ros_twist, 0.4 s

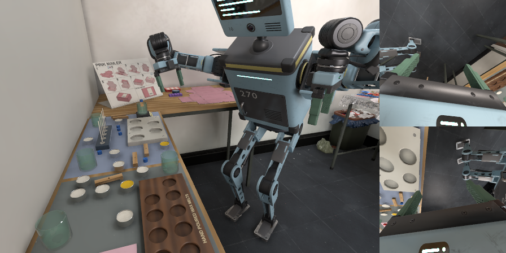R 410 -297 189, -8 29 -95, -99 4 9, 110. L 419 331 200, 0 0 -100, 100 -1 0, 110. Base. Camera 1073 452 408, -66 -64 -40, -69 73 -2

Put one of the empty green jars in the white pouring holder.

right_twist: {linear: {x: 0.018, y: -0.049, z: 0.011}, angular: {x: -0.46, y: -0.12, z: 0.10}}
right_gripper: {position: 0.110}
left_twist: {linear: {x: 0.000, y: 0.000, z: 0.000}, angular: {x: 0.00, y: 0.00, z: 0.00}}
left_gripper: {position: 0.110}
cmd_vel: {linear: {x: 0.000, y: 0.000}, angular: {z: 0.000}}
